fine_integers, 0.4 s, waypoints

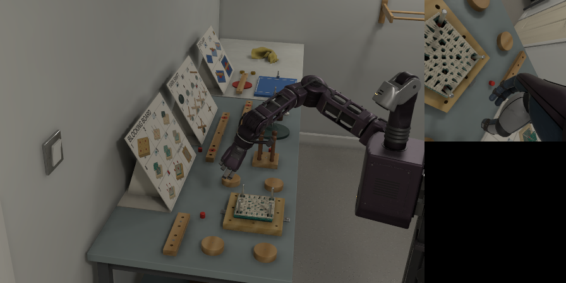R 539 22 148, 44 -42 -79, 5 89 -45, 30, tips 12 18 104, 20 60 105, 5 61 106, -8 34 55, -18 33 50. Base. Camera -11 1405 991, 37 -82 -44, -91 -42 3
53928,2158,14796,-788,26089,-6325,3003,1216,1799,10440,2011,6037,10497,498,6088,10551,-838,3361,5527,-1798,3266,4997,0,0,0

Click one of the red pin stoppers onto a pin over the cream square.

57003,7007,13878,8630,27694,-3250,3007,1228,1777,10442,2009,6042,10495,496,6105,10556,-843,3361,5534,-1794,3227,4968,-19,8,-1
